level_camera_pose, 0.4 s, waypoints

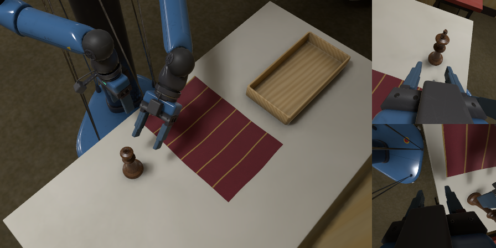R -206 861 567, 9 99 -10, 70 -14 -70, 54. L -123 843 438, -42 64 -64, -84 0 55, 60. Base. Camera 924, -2 87 50, 100 2 0
R448715392509599490570486430054 L469711359458564436416500555060 B500500500

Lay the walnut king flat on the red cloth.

L467711359456564437418500558060
